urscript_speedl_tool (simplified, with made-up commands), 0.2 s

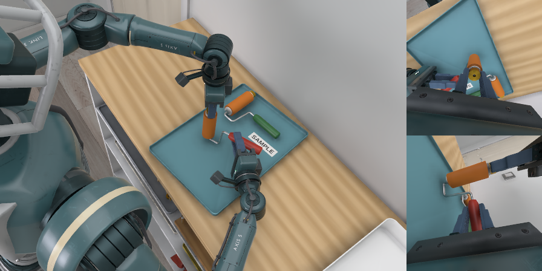R 142 831 594, -13 6 99, 4 -100 6, 24. L 67 764 647, 0 100 1, -1 -1 100, 25. Base. Camera 908, 5 81 59, 100 -6 0

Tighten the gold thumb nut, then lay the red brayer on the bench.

right: speedl(in_tool([0.000, 0.000, 0.000, 0.00, 0.00, 0.00]), a=5)
right: rq_move(252)
left: speedl(in_tool([0.000, 0.000, 0.000, 0.02, 0.00, 0.30]), a=5)
left: rq_move(207)
set_base([0.000, 0.000, 0.00])
